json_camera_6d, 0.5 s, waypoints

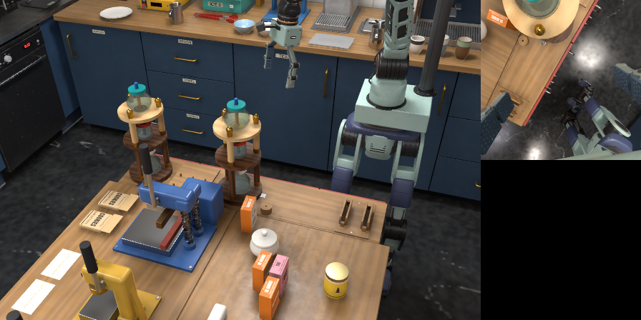R 122 -266 1608, -10 83 55, -41 -54 73, 138. Base. Camera 1172, -3 -80 -60
{"arm": {"position": [0.122, -0.266, 1.608], "rotation": [-0.904, 0.151, -0.400, -0.415, -0.537, 0.735], "gripper": 0.138}, "base": [0.000, 0.000, 0.000]}

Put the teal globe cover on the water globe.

{"arm": {"position": [0.123, -0.265, 1.609], "rotation": [-0.905, 0.157, -0.394, -0.413, -0.541, 0.733], "gripper": 0.138}, "base": [0.000, 0.000, 0.000]}
